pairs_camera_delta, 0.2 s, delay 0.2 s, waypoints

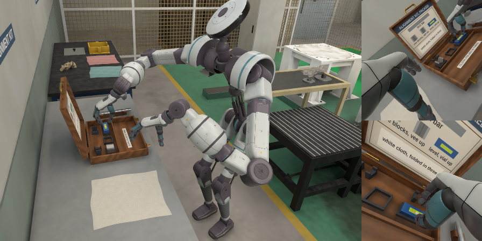R -464 3 1715, -7 87 48, -96 9 -28, 29, tips 21 32 153, 29 81 154, 5 82 154. L -165 97 1385, -22 85 49, 97 23 3, 119, tips 22 14 152, 30 -130 154, 6 -130 154. Base. Camera 950, 4 -87 -49

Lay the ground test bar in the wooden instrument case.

R: position x=+2 y=-77 z=+27 rotation rx=-0.8 ry=+20.9 rz=+11.3 grip=+17 thumb thumb_x=+1 thumb_y=-8 thumb_z=+0 index index_x=+0 index_y=+10 index_z=+0 middle middle_x=+0 middle_y=+9 middle_z=+0 | L: position x=+0 y=+1 z=+0 | base forward=+0 left=+0 turn_left=+0.0
